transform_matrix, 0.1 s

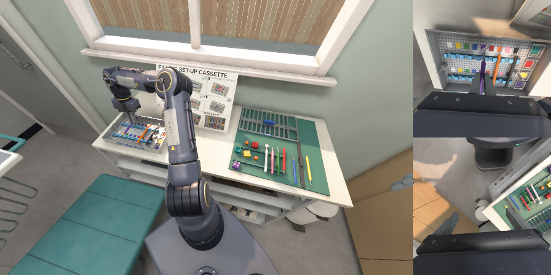R 413 -166 309, 0 0 -100, 0 100 0, 110. L 56 711 87, -12 -9 -99, 61 -79 0, 9. Base. Head 52 52. Camera 18 61 621, 39 48 -79, 78 -62 0
right matrix: -1.000 0.000 -0.002 0.413 0.000 1.000 -0.001 -0.166 0.002 -0.001 -1.000 0.309; gripper: 0.110
left matrix: 0.784 0.610 -0.116 0.056 0.603 -0.792 -0.091 0.711 -0.148 0.002 -0.989 0.087; gripper: 0.009
base: 0.000 0.000 0.000
head: 0.899 0.901

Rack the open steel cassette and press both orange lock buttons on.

right matrix: -1.000 0.001 -0.001 0.413 0.001 1.000 -0.001 -0.167 0.001 -0.001 -1.000 0.309
left matrix: 0.784 0.610 -0.115 0.056 0.603 -0.792 -0.091 0.711 -0.147 0.001 -0.989 0.083; gripper: 0.006
